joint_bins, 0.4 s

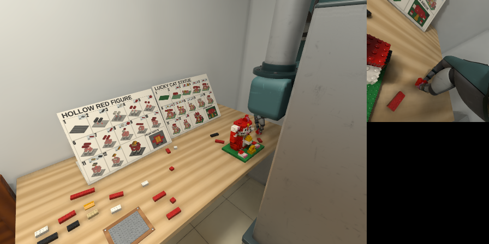R joints -45 78 96 -32 -14, 432 377 34, 12 -9 -99, 56 83 0, 1, tips 16 34 125, 16 57 126, 7 44 68. Torso joints 925. Base. Camera -429 40 533, 59 66 -47, 74 -68 -3

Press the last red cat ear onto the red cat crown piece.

126 84 166 135 129 1 128 131 127 128 126 127 128 128 126 128 128 128 128
